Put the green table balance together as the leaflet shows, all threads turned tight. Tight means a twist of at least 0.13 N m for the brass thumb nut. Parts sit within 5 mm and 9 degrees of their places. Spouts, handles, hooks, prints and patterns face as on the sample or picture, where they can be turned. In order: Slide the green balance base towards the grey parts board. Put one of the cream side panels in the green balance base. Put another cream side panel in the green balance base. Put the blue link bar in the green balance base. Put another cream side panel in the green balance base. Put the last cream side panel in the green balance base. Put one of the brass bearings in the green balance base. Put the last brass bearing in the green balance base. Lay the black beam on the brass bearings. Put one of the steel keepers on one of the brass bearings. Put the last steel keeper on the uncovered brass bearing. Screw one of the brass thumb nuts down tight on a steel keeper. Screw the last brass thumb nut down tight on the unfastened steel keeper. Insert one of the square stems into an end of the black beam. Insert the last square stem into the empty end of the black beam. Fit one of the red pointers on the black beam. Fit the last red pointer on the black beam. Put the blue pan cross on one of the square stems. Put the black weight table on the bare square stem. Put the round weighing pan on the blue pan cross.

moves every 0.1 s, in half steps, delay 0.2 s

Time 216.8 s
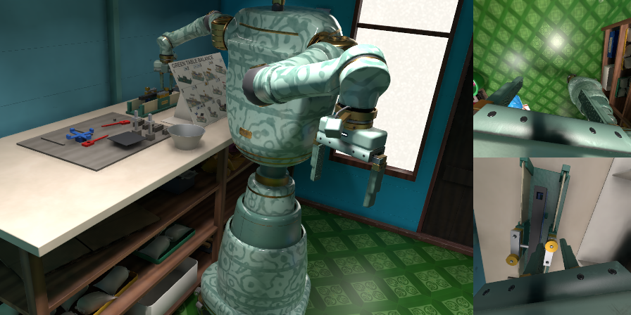C523 R425621743498600499600502502031e482537708 L553582422500600501436500577110e518548481

R500498500499472498500e502506499
hold
R500500500500500500489
hold
hold
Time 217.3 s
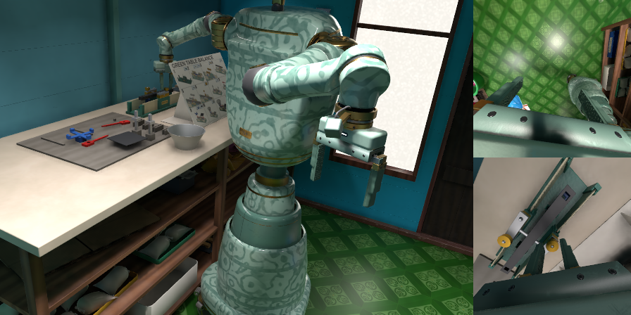C523 R425621743499600499591502542031e482538708 L553582422500600501436500577110e518548481

hold
R500500500500508500500
R500500500500546500497
R500500500500586500500
R500500500501608502500
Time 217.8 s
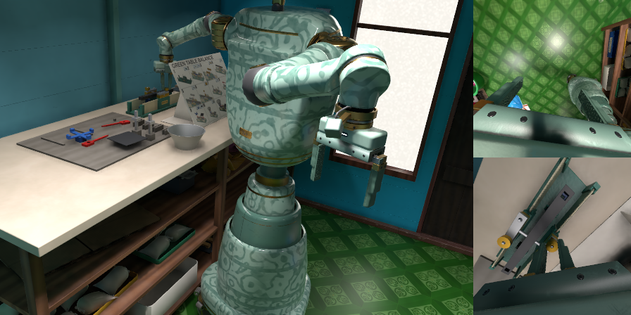C523 R425621743499600499592502540022e482538708 L553582422500600501436500577110e518548481

R500500500501612502500e505504501
R500500500500612500500
R502500499500612500500
R502500499500612500500
R502500499498614501500e503504501
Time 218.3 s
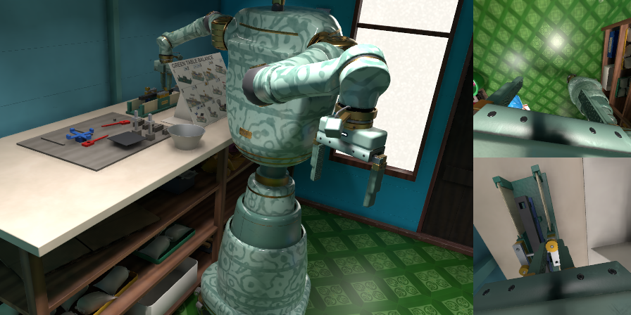C523 R425621743499600499583500445022e482538708 L553582422500600501436500577110e518548481

R502500499500612500500
R502500499500610500500e504504500
R502500499500612500500
R502500499500612500500
R502500499500612500500e503506501
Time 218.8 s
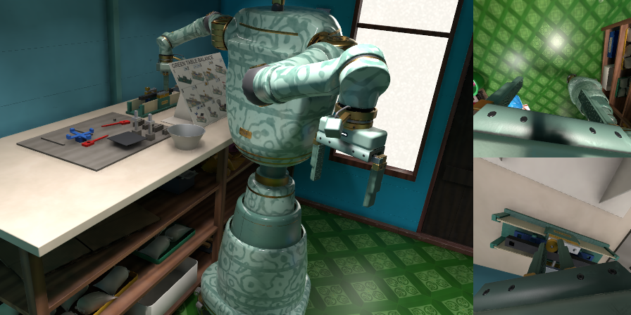C523 R425621743498600499497499400022e482538708 L553582422500600501436500577110e518548481

R502500499500614500500
R501500497500612500500
R502500496500612500500e507506500
R501500497500612500500
R501500497498612501500
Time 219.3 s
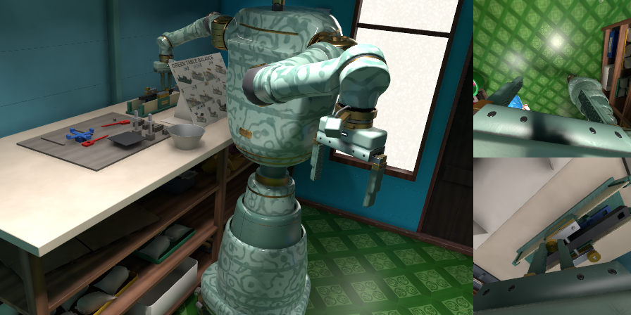C523 R425621743499600499419498441022e482538708 L553582422500600501436500577110e518548481

R501500497498612501500
R501500497498612501500e503506501
R501500497500612500500
R501500497500612500500
R501500497500612500500e507510500
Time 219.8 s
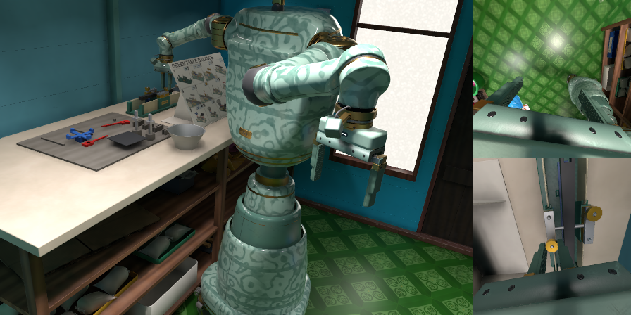C523 R425621743498600499411499546022e483540709 L553582422500600501436500577110e518548481

R501500497498612501500
R499500498499614503500
R499500498500612500500
R499500498500612500500
R499500498500604500500e506508499
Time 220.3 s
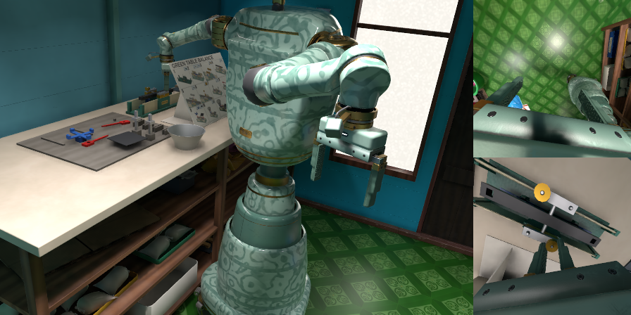C523 R425621743498600499483501598022e484541709 L553582422500600501436500577110e518548481

R499500498500566500500
hold
hold
hold
R499500498500500500509
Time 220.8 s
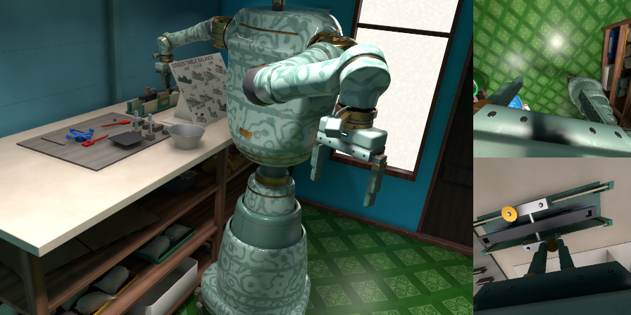C523 R425622743499600499550502586022e484542709 L553582422500600501436500577110e518548481

hold
hold
hold
R503498501500476500500
R501498502500432500500
R501500502500400500500
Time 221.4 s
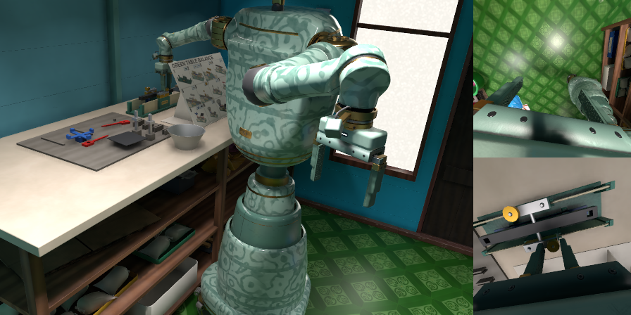C523 R425622743499600499550502586031e484542709 L553582422500600501436500577110e518548481

R500500500500390500500e500498500
R500498500500388500500
R500498500500388500500
R501500502500388500500
R500500500500388500500e500500500
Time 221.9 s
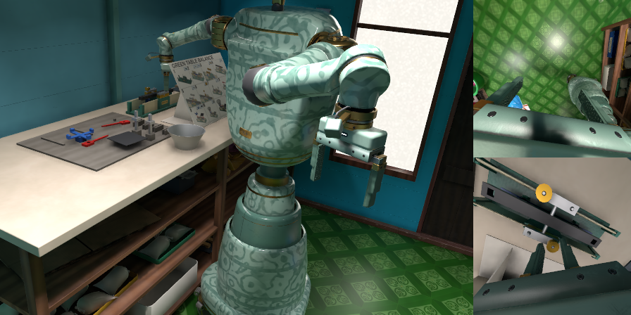C523 R425622743498600499482501598031e484541709 L553582422500600501436500577110e518548481

R500500500500388500500
R502500499500390500500
R502498499500388500500
R501498502500388500500e496496500
R501500502500388500500
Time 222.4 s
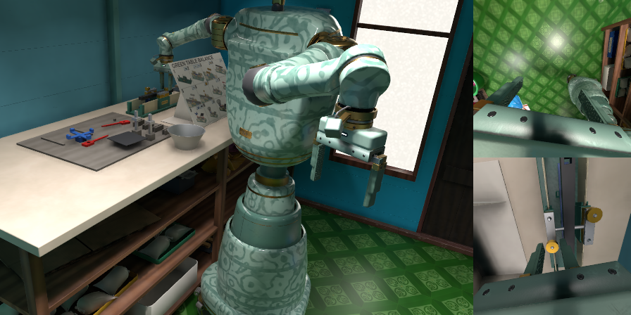C523 R425622743498600499404499528031e483540709 L553582422500600501436500577110e518548481

R501500502500388500500e500502500
R500500500500388500500
R500498500500390500500
R502500499500388500500e500498500
R502500499500388500500
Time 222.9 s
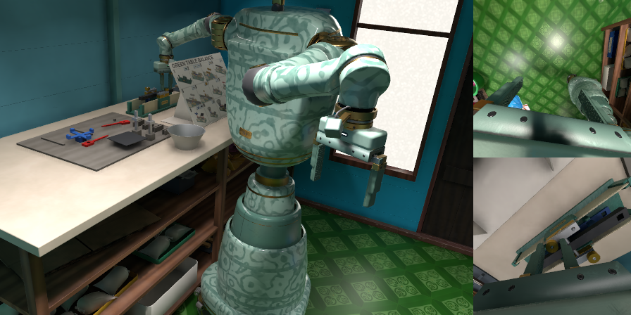C523 R425622743498600499426498433031e482539708 L553582422500600501436500577110e518548481

R500500500500388500500
R501498502500388500500e500500500
R500498500500388500500
R500500500500388500500
R500500500500388500500
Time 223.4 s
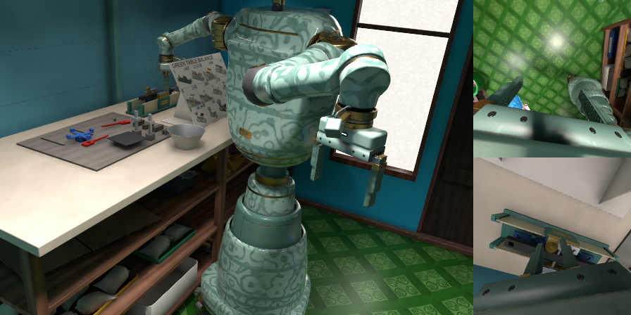C523 R425622743499600499518499402031e482538708 L553582422500600501436500577110e518548481

R500500500500388500500e498502501
R500498500500388500500
R500498500500388500500
R501500502500388500500e502500499
R500500500500388500500
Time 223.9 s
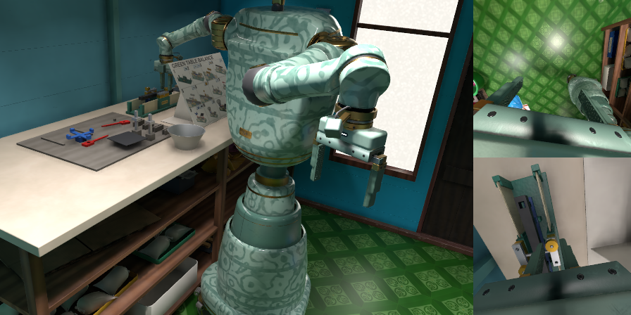C523 R425622743498600499588501453031e482537708 L553582422500600501436500577110e518548481

R500500500500412500500
R502498499500454500500
hold
hold
R500500500500500500489
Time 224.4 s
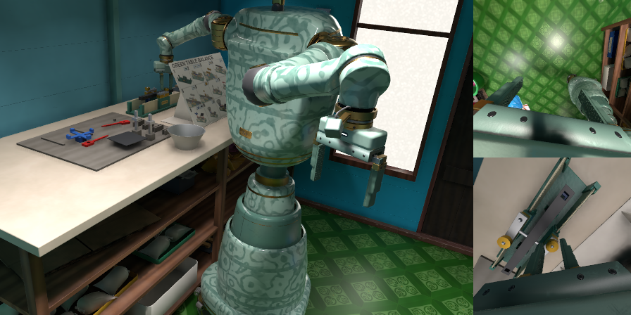C523 R425622743498600499591502541031e482537708 L553582422500600501436500577110e518548481

hold
hold
hold
R500500500500526500496
R500500500500568500500e503506501
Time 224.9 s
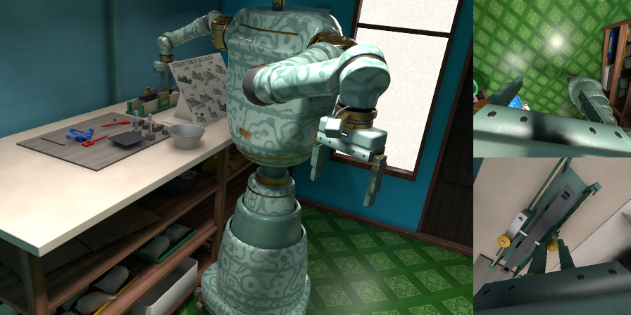C523 R425621743498600499591502541022e482537708 L553582422500600501436500577110e518548481

R500500500500600500500
R501500502500610500500
R501500502500612500500
R501500502500612500500e503508501
R501500502500612500500
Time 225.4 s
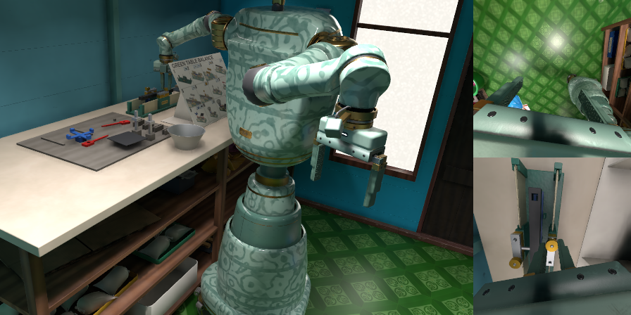C523 R425621743498600499596501471022e482537708 L553582422500600501436500577110e518548481

R502500499500612500500
R502500499500612500500
R502500499500610500500e504504500
R502500499500612500500
R503500498500612500500
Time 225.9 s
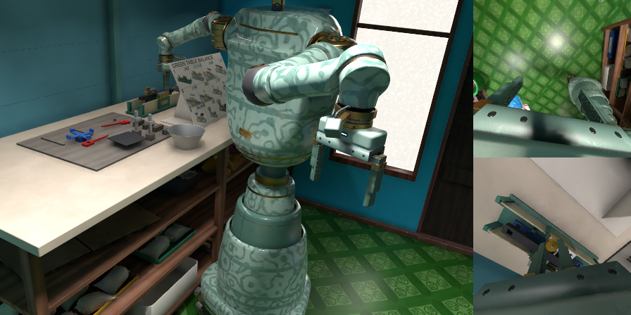C523 R425621743499600499527499404022e482538708 L553582422500600501436500577110e518548481

R503500498500612500500
R503500498500612500500e507504500
R503500498500612500500
R502500496500612500500
R502500496500612500500
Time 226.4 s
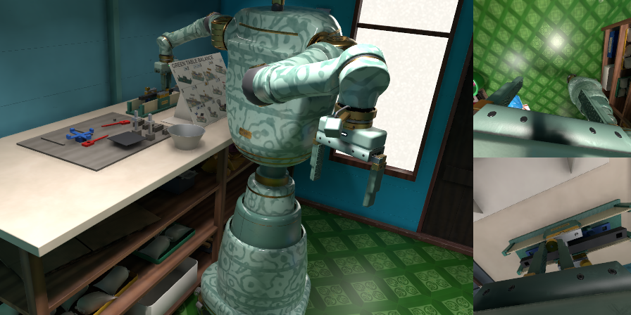C523 R425622744498600499433498426022e482538708 L553582422500600501436500577110e518548481

R502500496498612501500e501504502
R502500496498610501500
R502500496498610501500e504512502
R501500497497612499500
R500500496498612501500
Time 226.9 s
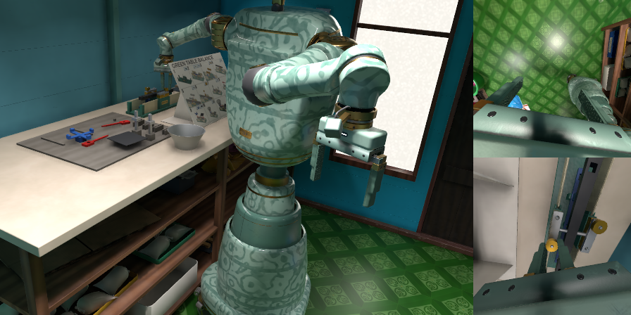C523 R425622744498600500402498518022e483539709 L553582422500600501436500577110e518548481

R500500496500612500500
R500500496498612501500e501506502
R498500497498614501500
R499500498498614501500e504512500
R499500498498610501500
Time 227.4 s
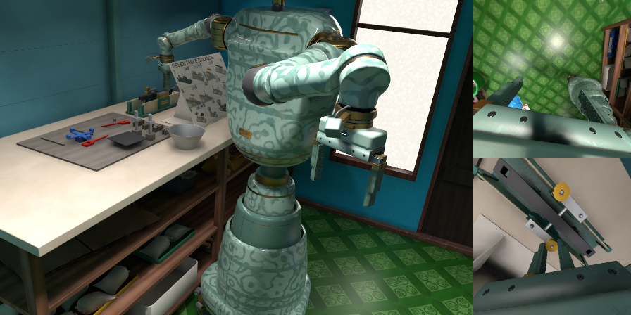C523 R425622743498600499463500593022e483540709 L553582422500600501436500577110e518548481

R499500498498610501500
R499500498500588500500
R499500498500544500500
hold
hold
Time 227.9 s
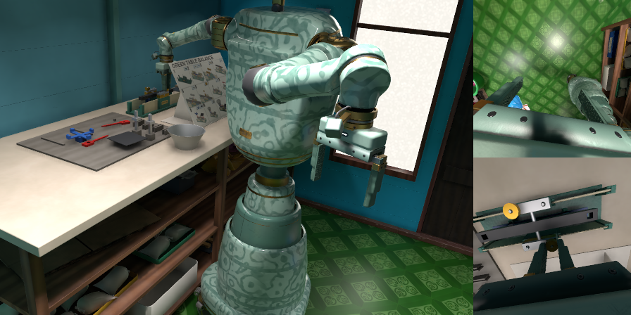C523 R425622743499600499549501587022e484541709 L553582422500600501436500577110e518548481

R499500498500500500510
R499500498500500500509
hold
hold
R501498502498494501500
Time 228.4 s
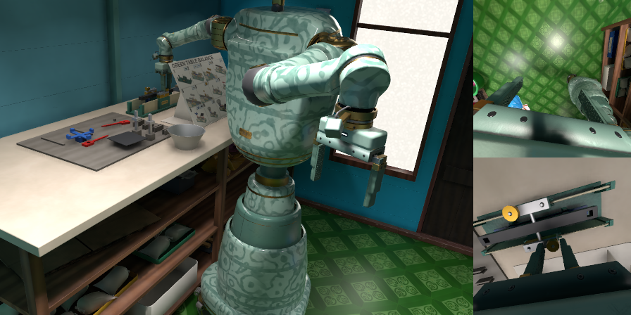C523 R425622743499600499550501587031e483541709 L553582422500600501436500577110e518548481

R501498502498456501500e504506500
R500500500500416500500
R500500500501394502500
R500500500500388500500
R501500502500390500500e497496499
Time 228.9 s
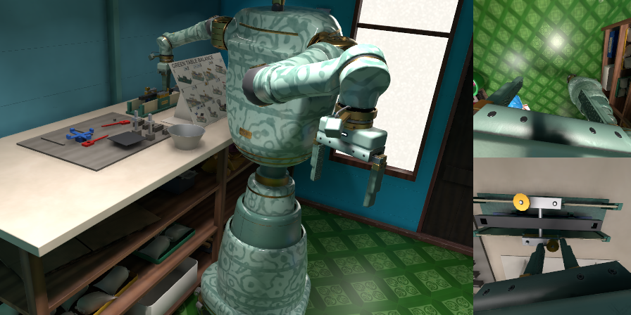C523 R425622743498600499513502599031e484542709 L553582422500600501436500577110e518548481

R501500502500390500500
R500498500500390500500
R500498500500390500500e502498499
R502500499500388500500
R503500501500390500500
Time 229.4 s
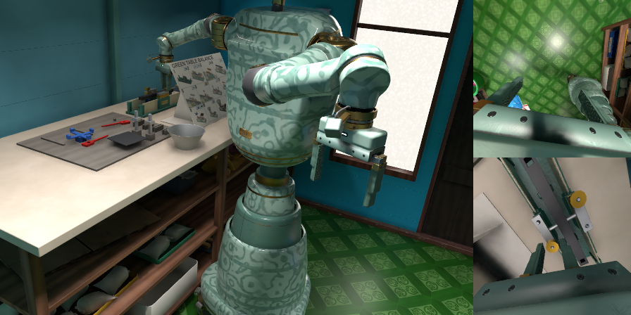C523 R425622743498600499423500564031e483540708 L553582422500600501436500577110e518548481

R500500500500390500500
R500498500500388500500e500500500
R501498502501390502500
R501500502501390502500
R500500500500390500500
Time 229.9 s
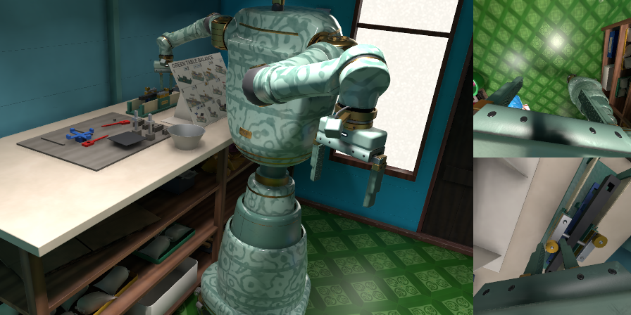C523 R425622743499600499405498470031e482539708 L553582422500600501436500577110e518548481

R500500500500390500500e497498499
R500500500500390500500
R500498500500390500500
R502498499500390500500e503500501
R502500499500390500500
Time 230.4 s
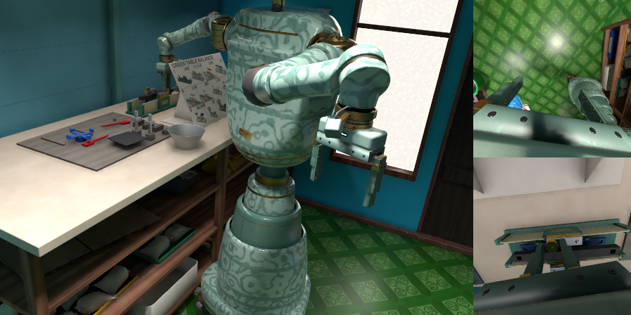C523 R425622743498600499464498407031e482538708 L553582422500600501436500577110e518548481

R500500500500388500500
R501500502500390500500
R500498500500392500500e500500500
R500498500500390500500
R500500500500388500500
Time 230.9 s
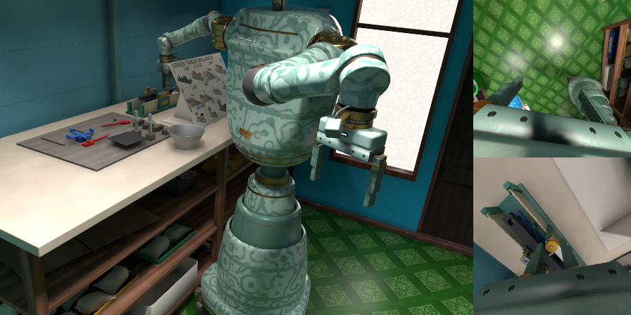C523 R425622743498600499567500425031e482537708 L553582422500600501436500577110e518548481

R501500502500390500500e500502500
R500500500500390500500
R500498500500398500500
R502500499500434500500
R500500500500474500500
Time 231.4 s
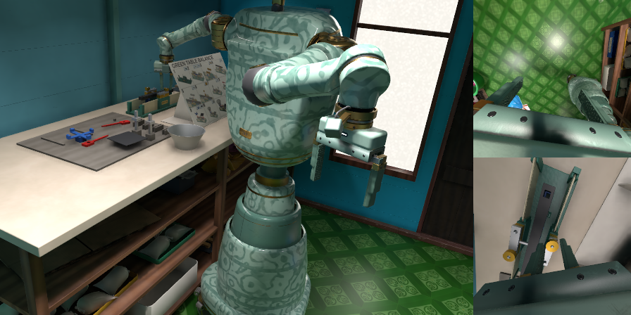C523 R425622743498600499599502515031e482537708 L553582422500600501436500577110e518548481

hold
R500498500500500500489
hold
hold
hold
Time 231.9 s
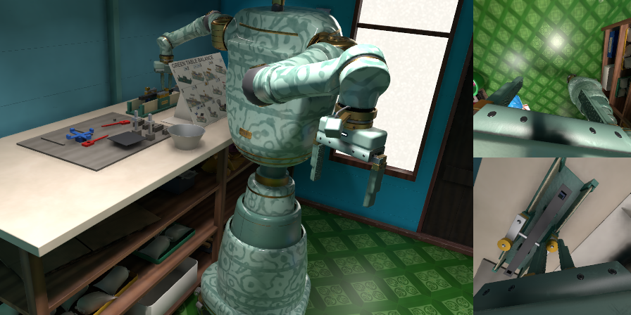C523 R425622743498600499594502535022e481537708 L553582422500600501436500577110e518548481

R500500500500508500497
R500500500500544500500e503506501
R500500500500584500500
R500500500500604500500
R500500500500608500500e502502499
R502500499500608500500
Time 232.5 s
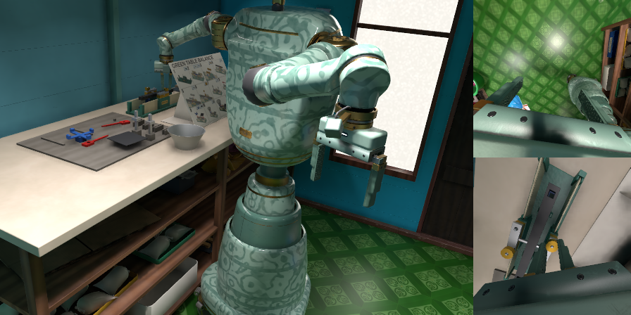C523 R425622743498600499600502505022e482537708 L553582422500600501436500577110e518547481

R502498499500610500500
R502500499500610500500e503504501
R502500499500608500500
R502498499498608501500
R502498499500608500500
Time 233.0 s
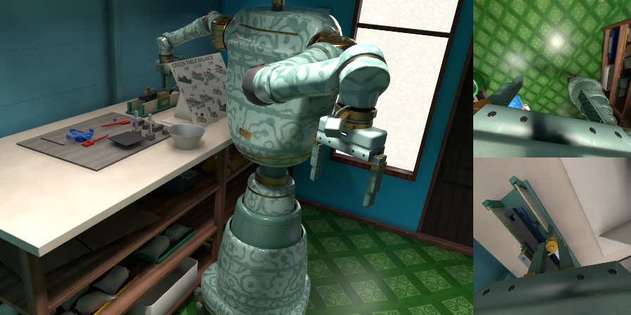C523 R425622743499600499560500420022e482538708 L553582422500600500436500577110e518547481

R502498499500610500500e504504500
R502500499500610500500
R502500499501610502500
R502498499500610500500
R502498499500610500500e503502501
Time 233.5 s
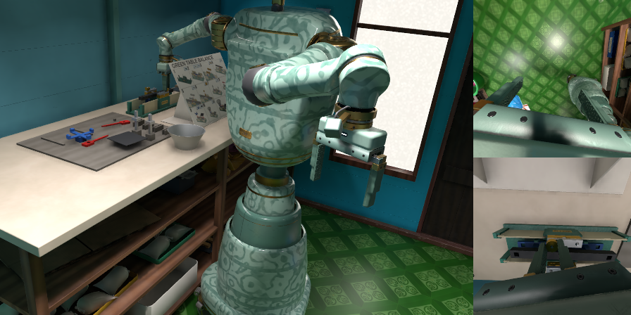C523 R425622743498600499467498406022e482539708 L553582422500600501436500577110e518548481

R501500497500610500500
R501500497500608500500
R501498497498608501500e501504502
R501500497498610501500
R501500497500608500500e503508501
